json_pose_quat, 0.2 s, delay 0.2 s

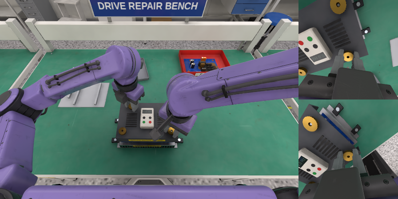R 294 -76 133, 0 1 -100, -57 -82 0, 23. L 395 68 134, 1 0 -100, 55 83 0, 23. Base. Head 0 56. Camera 121 1 572, 57 0 -82, 0 -100 0
{"right": {"position": [0.294, -0.076, 0.133], "rotation": [0.002, -0.955, 0.296, 0.002], "gripper": 0.023}, "left": {"position": [0.395, 0.068, 0.134], "rotation": [0.004, 0.290, 0.957, 0.000], "gripper": 0.023}, "base": [0.000, 0.000, 0.000], "head": [0.000, 0.969]}

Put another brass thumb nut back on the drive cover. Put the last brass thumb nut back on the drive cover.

{"right": {"position": [0.295, -0.077, 0.133], "rotation": [-0.002, -0.997, -0.082, 0.001], "gripper": 0.034}, "left": {"position": [0.395, 0.068, 0.132], "rotation": [0.001, -0.081, 0.997, 0.000], "gripper": 0.034}}
